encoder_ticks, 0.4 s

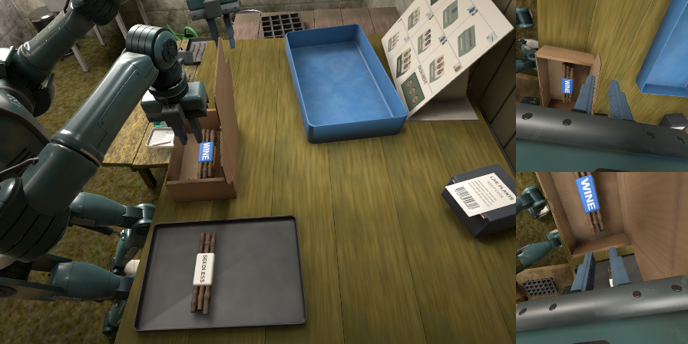R joints 119 25 -96 79 -66 98 -25, 494 -102 1049, 5 4 -100, 99 -16 4, 22. L joints 119 9 -103 31 116 -103 -75, 605 140 1103, 9 -12 -99, 98 -16 11, 22. Torso joints 278. Base. Camera 583 -596 1515, 5 62 -78, 98 -18 -8
3400,2330,958,2952,1293,3161,1763,22,3399,2149,882,2405,3368,878,1195,22,278,0,0,2048

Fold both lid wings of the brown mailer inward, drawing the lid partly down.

3426,2378,977,2833,1269,3218,1616,22,3398,2148,881,2402,3368,878,1193,22,278,0,0,2048
